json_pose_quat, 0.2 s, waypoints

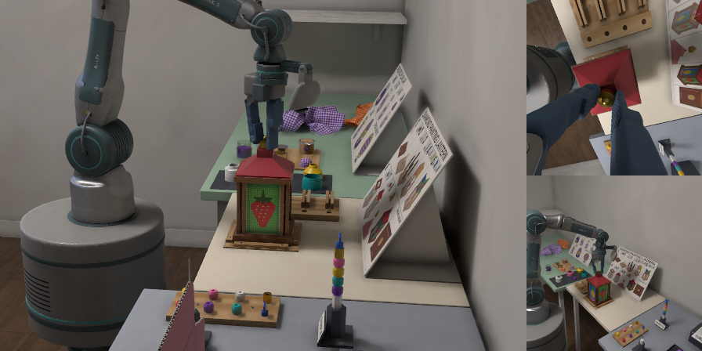R 216 -385 218, 0 0 -100, 11 -99 0, 24. Base. Camera -904 -1454 637, 68 66 -30, 70 -71 1
{"arm": {"position": [0.216, -0.385, 0.218], "rotation": [0.002, 0.999, 0.054, -0.001], "gripper": 0.024}, "base": [0.000, 0.000, 0.000]}

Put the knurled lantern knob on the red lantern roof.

{"arm": {"position": [0.210, -0.384, 0.217], "rotation": [0.005, 0.979, -0.206, 0.003], "gripper": 0.000}}
